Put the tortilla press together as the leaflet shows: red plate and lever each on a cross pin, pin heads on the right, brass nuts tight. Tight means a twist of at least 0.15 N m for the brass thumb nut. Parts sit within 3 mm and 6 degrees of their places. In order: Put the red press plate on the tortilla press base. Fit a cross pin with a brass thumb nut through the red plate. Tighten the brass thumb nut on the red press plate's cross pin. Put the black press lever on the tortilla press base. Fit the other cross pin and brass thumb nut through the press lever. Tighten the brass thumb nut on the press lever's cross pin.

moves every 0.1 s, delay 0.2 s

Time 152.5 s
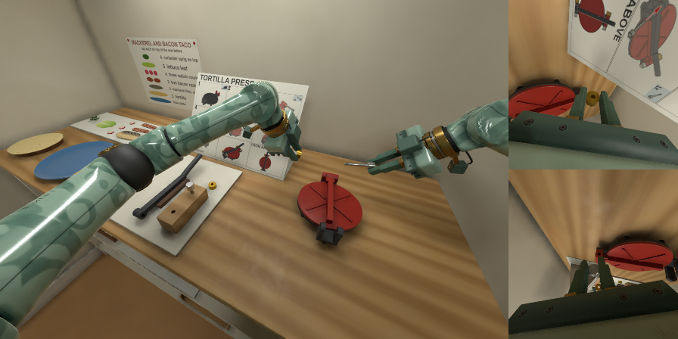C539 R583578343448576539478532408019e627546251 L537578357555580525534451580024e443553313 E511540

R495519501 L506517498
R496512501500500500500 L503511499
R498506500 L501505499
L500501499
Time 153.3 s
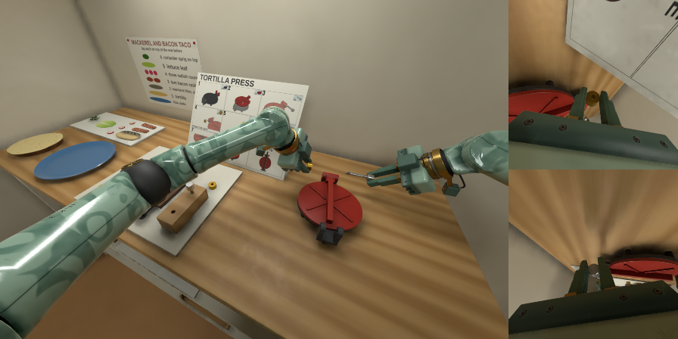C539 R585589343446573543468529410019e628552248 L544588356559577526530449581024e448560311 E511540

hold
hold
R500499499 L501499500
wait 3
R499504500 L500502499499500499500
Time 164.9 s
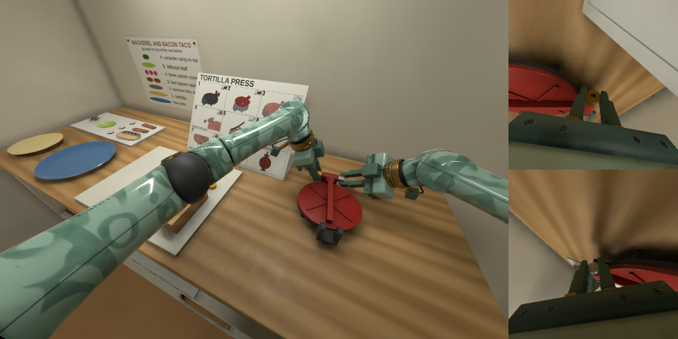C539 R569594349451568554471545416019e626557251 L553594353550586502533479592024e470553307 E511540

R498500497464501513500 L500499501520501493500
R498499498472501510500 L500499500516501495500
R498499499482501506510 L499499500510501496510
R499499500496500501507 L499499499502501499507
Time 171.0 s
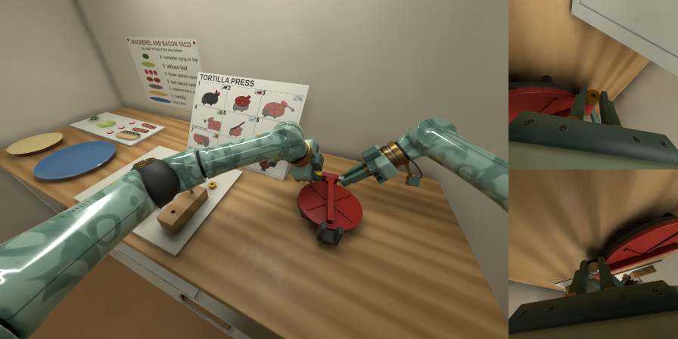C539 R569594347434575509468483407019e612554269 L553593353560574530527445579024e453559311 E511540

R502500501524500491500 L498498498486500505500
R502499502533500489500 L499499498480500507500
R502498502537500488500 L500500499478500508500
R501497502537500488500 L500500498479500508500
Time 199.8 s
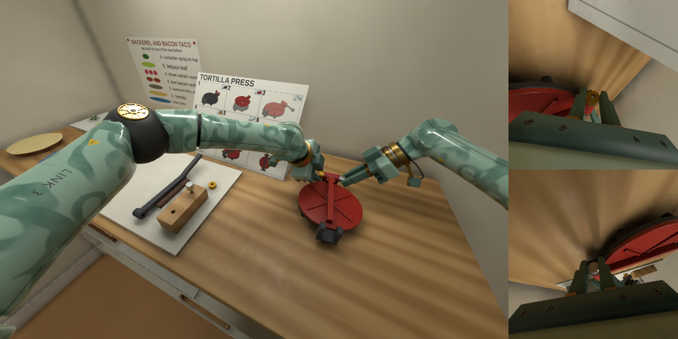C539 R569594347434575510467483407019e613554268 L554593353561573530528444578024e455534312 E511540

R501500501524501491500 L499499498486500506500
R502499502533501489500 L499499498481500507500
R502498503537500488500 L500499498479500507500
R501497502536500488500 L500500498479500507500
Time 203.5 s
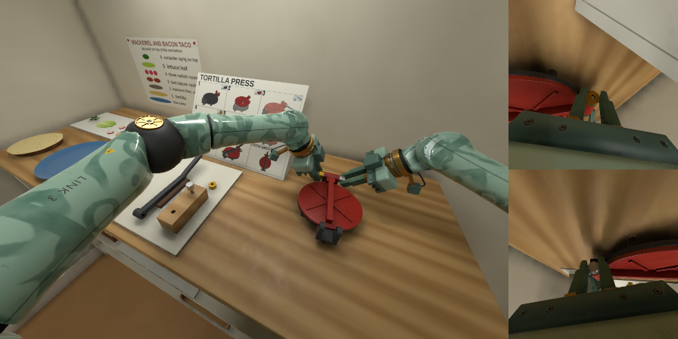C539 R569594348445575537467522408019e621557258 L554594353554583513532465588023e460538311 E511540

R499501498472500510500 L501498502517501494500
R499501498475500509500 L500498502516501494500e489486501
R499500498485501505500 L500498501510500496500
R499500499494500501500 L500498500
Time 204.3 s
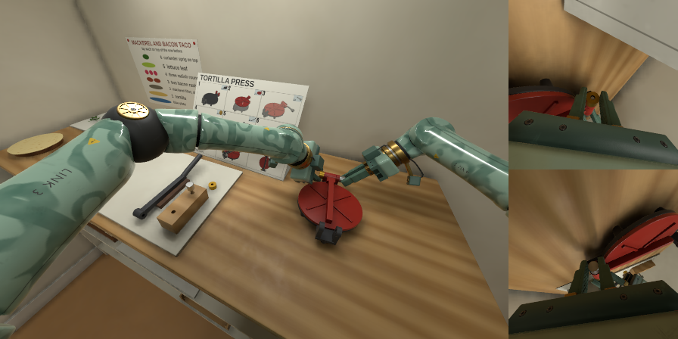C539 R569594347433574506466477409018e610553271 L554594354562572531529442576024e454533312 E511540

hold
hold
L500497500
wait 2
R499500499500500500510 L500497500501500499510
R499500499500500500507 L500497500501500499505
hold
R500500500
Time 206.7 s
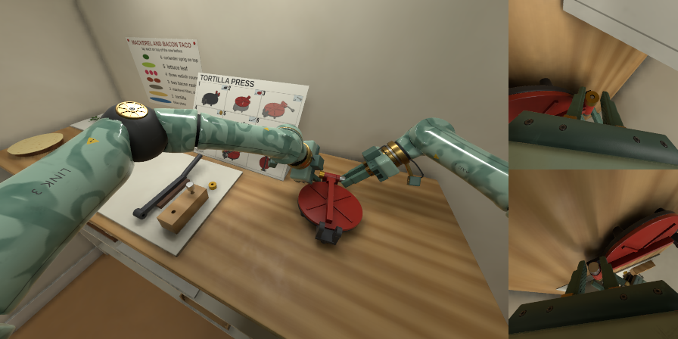C539 R570594346433574506466477409025e610553270 L553593354562572532529441576029e453533312 E511540

R517494457502489493500 L474462496502504510500
R511497442502484491500 L476451494503505514500
R509499434503481489500 L477446492504506515500
R508500432503480489500 L476445493504507516500
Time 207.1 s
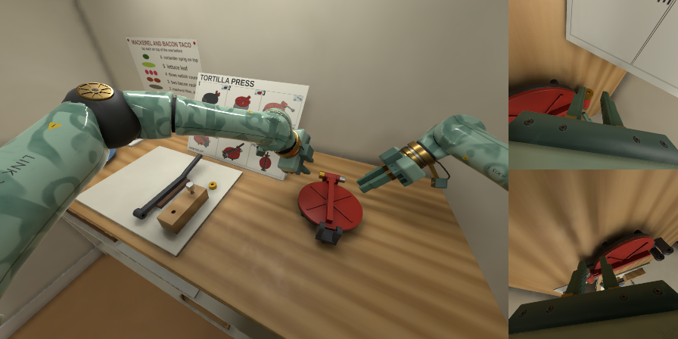C539 R578591335438578502473481406025e619551262 L543583354557576532535442574029e445525312 E511540

R507499433502480489500 L476446494503507517500e500463485
R508499434502480488500 L476445494503506517500e504463483
R509499434502480488500 L477444493504506516500e503467482
R509499435502480489500 L476445493504507516500e505470482
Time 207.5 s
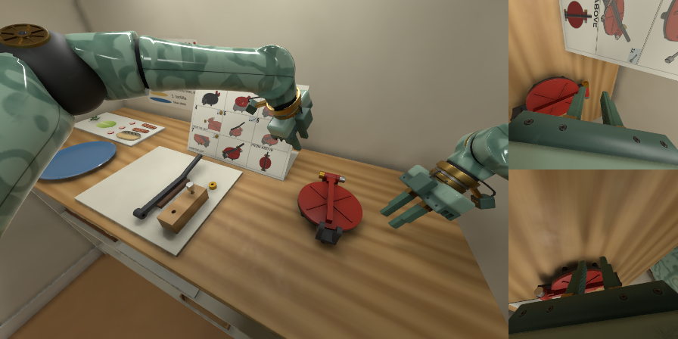C539 R582591307453588491498488401025e631549243 L533560351542585532555448566029e442509307 E511540

R509497440503479489500 L475448496504507516500
R511495449504479488500 L474455499505508515500
R514491466508479488500 L470468506507510513500
R517486485512479488500 L466481514509512512500
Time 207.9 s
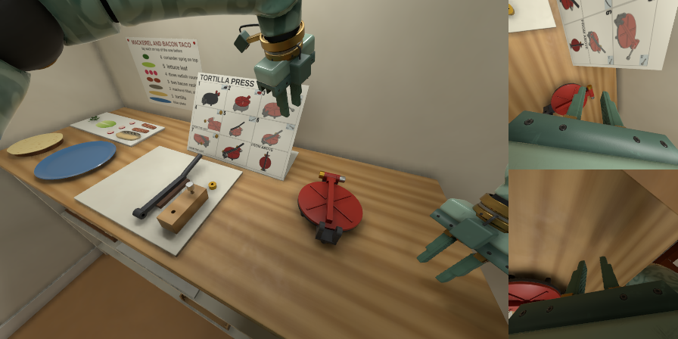C539 R586590280472595485525492404025e637545226 L522537350524591534572459557029e443496300 E511540

R520480504516478488500 L462495523511514510500
R522476520519477489500 L460507528512516508500e464513506
R523473528521476489500 L459514530513518508500e460518506
R524471531522476489500 L459515531513518508500
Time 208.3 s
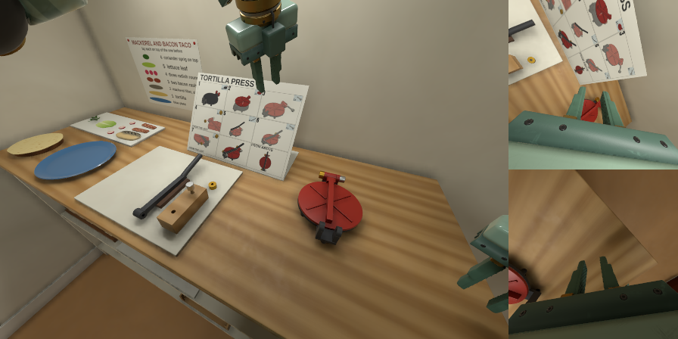C539 R593584272493600498553501416025e638541215 L508528356515589543587467537029e436495299 E511540

R523471532523477489500 L459515531513518507500
R522471533523477489500 L459516531513518507500
R522470533523476490500 L459516531514518507500
R522469532524476490500 L459516531514519507500e466530498
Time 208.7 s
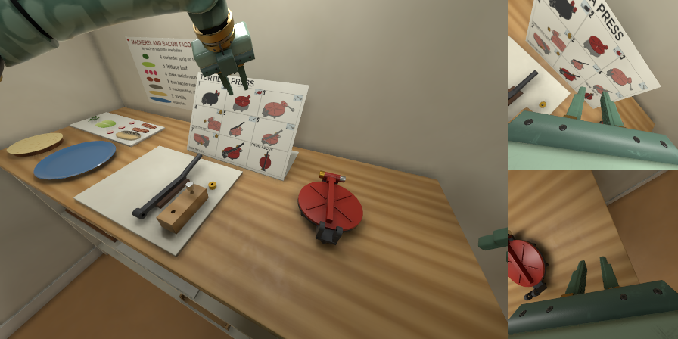C539 R603572285505595530581514443025e638540210 L490534369520582555596473506029e419505301 E511540

R521468531524477489500e498497485 L459515530513519507500e469528495
R520468531524477489500e498497483 L460515529513518507500e474528494
R518470529523478491500 L462515528513517506500e478525494
R516473525520480492500 L467512525511515505500e484522495
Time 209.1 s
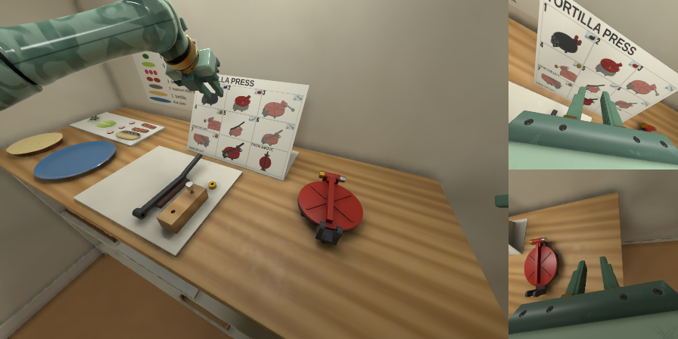C539 R613558299502579561597513480025e637538202 L472541383528572563595485474029e404518300 E511540

R512481517515486494500 L476509517508511504500
R508488512510492496500 L486506511505506503500
R504493505505496498500 L493501505503503501500
hold
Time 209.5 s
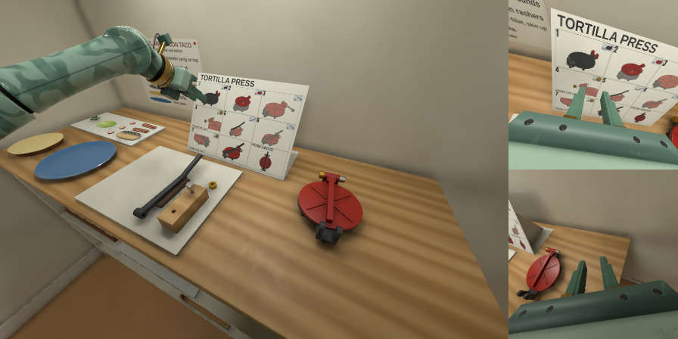C539 R620548310490560579599502511025e637538199 L458547393538565566588498452029e397528299 E511540

hold
hold
hold
hold
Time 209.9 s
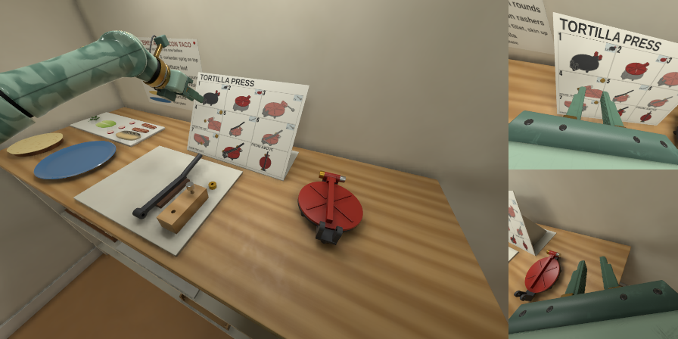C539 R621546311489557581599499514025e637538199 L457548395539564567586500450029e396529299 E511540

B496499501
B485496506
B470492512
B458489517
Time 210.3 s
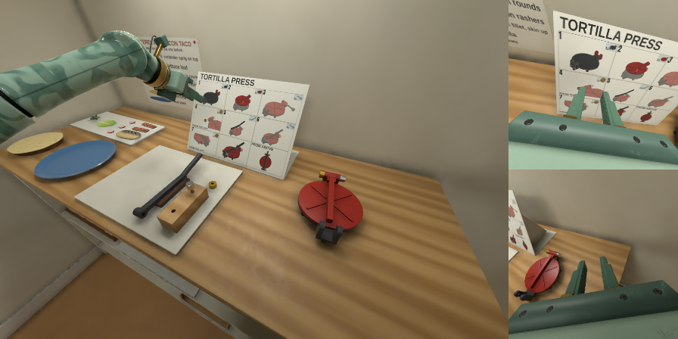C540 R620547311489557581599499514025e637538198 L457548395539564566586500450029e397528299 E511540

B451488519
B452488519
B459489516
B470492511
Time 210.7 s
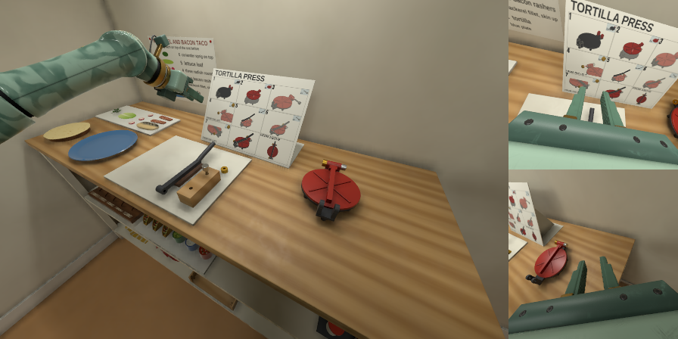C539 R621546311489557581599499514025e637538201 L457547395539564567586500450029e397529302 E511540

B486497505
hold
hold
hold
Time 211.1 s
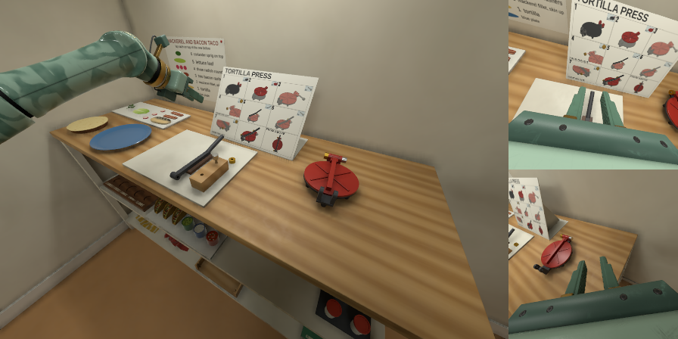C539 R621546311489557582599499514025e637538199 L457547395539563567586500450029e396529299 E511540

hold
hold
hold
hold
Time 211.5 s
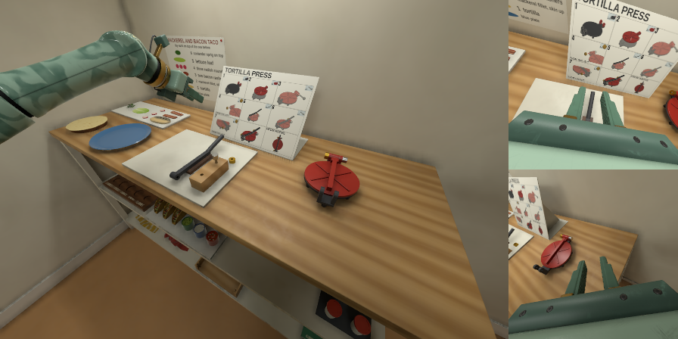C539 R620546311489557581599499514025e637538199 L457547395539564567586500450029e396529299 E511540

hold
R497501497500500500513 L499505496500500500509
R494504496 L498513492
R489508492499499500500 L495524485
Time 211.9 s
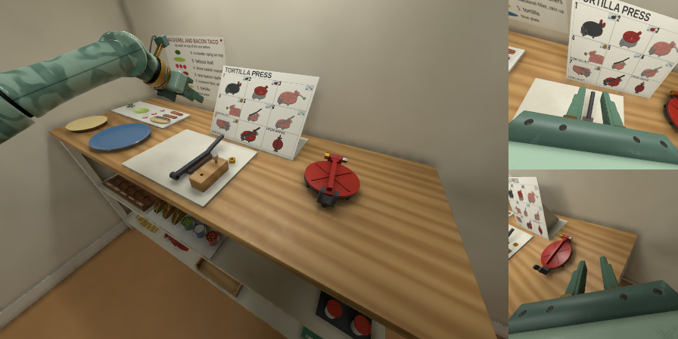C539 R620546311489557581599499514028e637538198 L457548395539564567586500450029e396529299 E511540

R485512488498498500500 L494534478
R482515486498497500500 L492542473
R480516485498497500500 L492545472
R481515486498497500500 L494546475500500500500
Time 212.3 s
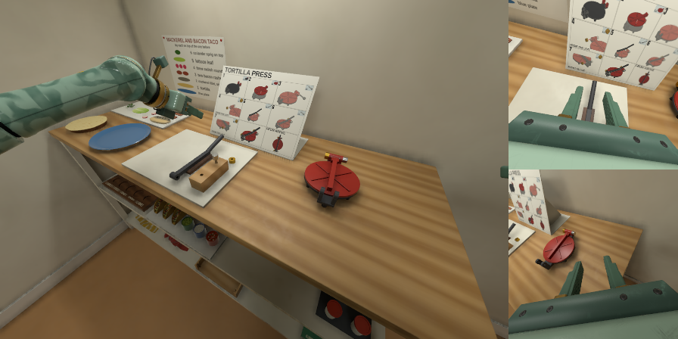C539 R615551307487558580599500516038e636537195 L455560387539564567587500450038e390533294 E511540

R485512489 L496544480
R491507494499499500500 L499536491
L502525500e501505501
L502513502
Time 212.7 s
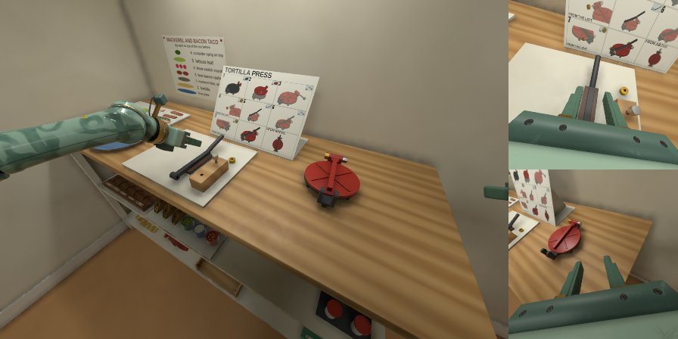C539 R608557302485560578598500519038e635537190 L452580377539563567587500450038e382541287 E511540

hold
hold
hold
L500499500
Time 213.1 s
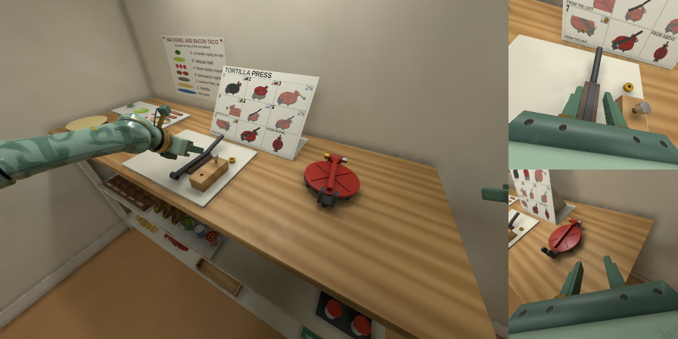C539 R608557302484560578598500519038e635537190 L453585378539563567587500450038e383543287 E511540

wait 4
R500500499
R499500499 L499499500
hold
hold
hold
L500504500
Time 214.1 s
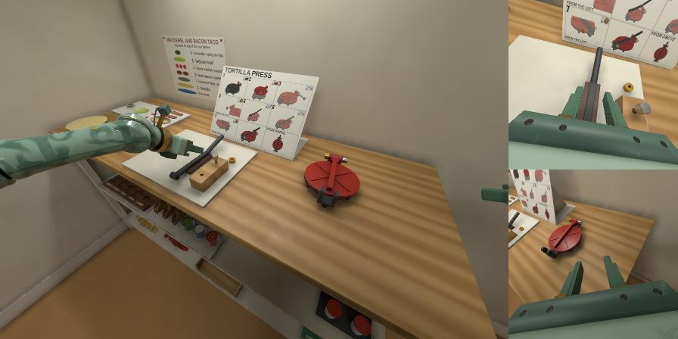C539 R607557302485560578598500519038e635537190 L452584378539564567587500450038e383542287 E511540

L501508501
L501512502
L501514503501500500500
L502514503
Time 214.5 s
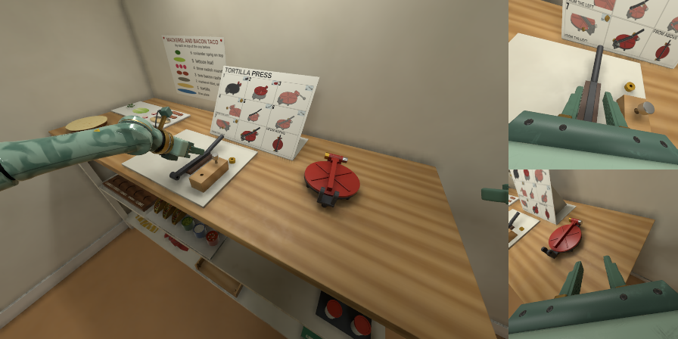C539 R607557302484561578598500520038e635537190 L453587379539563567586500450038e383543288 E511540

L502512502
L501508501
L501504501
L500502501
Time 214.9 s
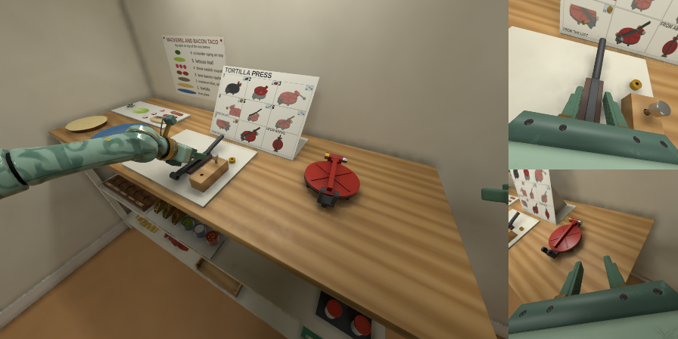C539 R607557302484561578598500520038e635537190 L453593380539563567586500450038e384546289 E511540

hold
hold
L500499499500500500462
hold
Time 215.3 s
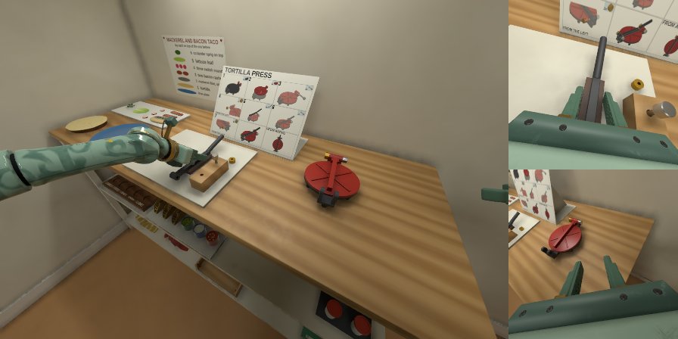C539 R607557302484561578598500520038e635537190 L454594380539563567586500450038e385546290 E511540

hold
hold
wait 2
L500492499
L501482499
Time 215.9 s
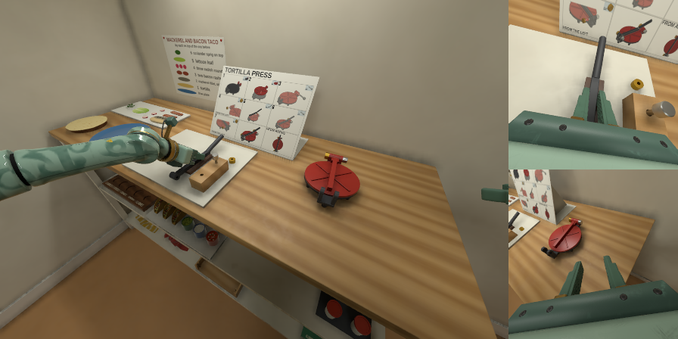C539 R607557302484561578598500520038e635537190 L454594380539563567586500450015e385546290 E511540

L507467499
L515457496
L529455493
L540456491500499499500
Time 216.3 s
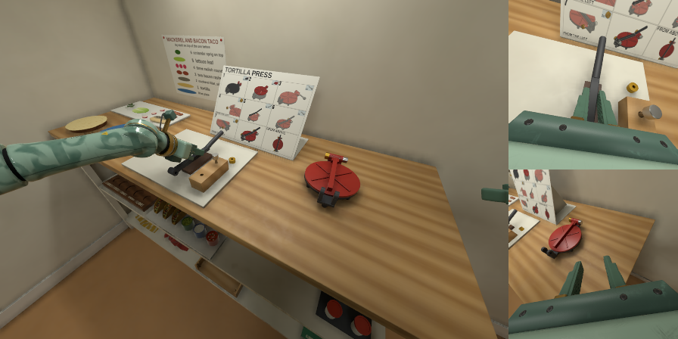C539 R607557302484561578598500520038e635537190 L455587380538563567587500450016e385544289 E511540

L548465490e522483519
L552474489500500498500e527485521
L554486488500500498500e530490521
R500499499 L555494487500499497500e533494521
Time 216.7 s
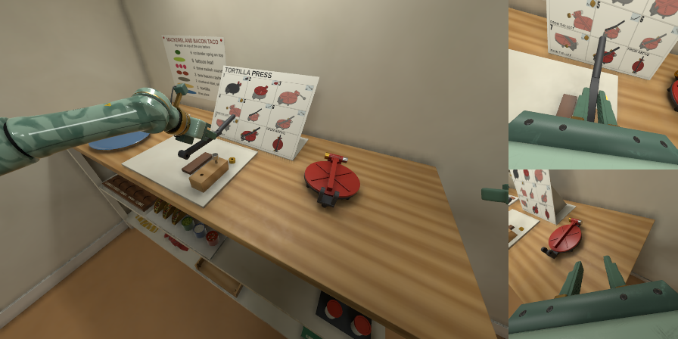C539 R607557302485561578598500519038e635537190 L470570377538564567587500451016e392537296 E511540

L557498487500499497500e537496521
L557498487499500497500e539497519
L557497487499500497500e543496517
L555496487499499497500e544496514
